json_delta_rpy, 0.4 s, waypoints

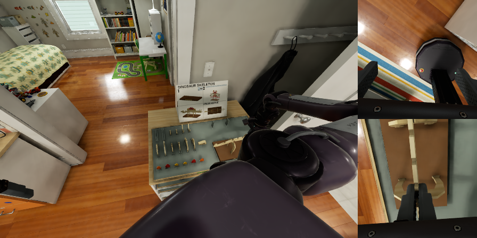R 150 -645 973, 0 0 -100, 87 -49 -1, 4. L 421 274 1220, 0 0 -100, 0 -100 0, 110. Base. Head -40 48. Camera 115 -54 1588, 51 -43 -75, -64 -77 0

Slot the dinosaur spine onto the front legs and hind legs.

{"right": {"position": {"x": -0.4, "y": -0.1, "z": 0.7}, "rotation": {"roll": -0.2, "pitch": -0.2, "yaw": -0.1}, "grip": 0.00}, "left": {"position": {"x": -1.2, "y": 1.2, "z": 0.1}, "rotation": {"roll": -0.1, "pitch": -0.1, "yaw": 0.0}}, "base": {"forward": -0.5, "left": 0.2, "turn_left": 0.0}, "head": {"pan": 0.1, "tilt": 0.0}}
